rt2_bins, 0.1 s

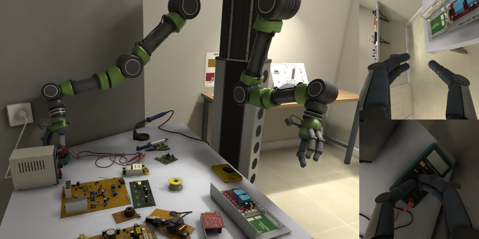R 685 -411 53, 28 -12 -95, 21 -96 19, 9, tips 0 -16 144, 12 9 143, -12 13 145. L 300 463 169, 77 26 -58, -43 -46 -77, 38, tips 0 28 145, 12 -27 146, -12 -27 146. Base. Camera 1146 644 543, -73 -60 -31, -64 77 2

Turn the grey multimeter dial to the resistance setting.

0 128 128 128 132 126 113 255 128 128 128 128 128 128 128 128 128 128 128 128 128 128 128 178 128 128 128 128 128 128 128 128 128 128 128 128
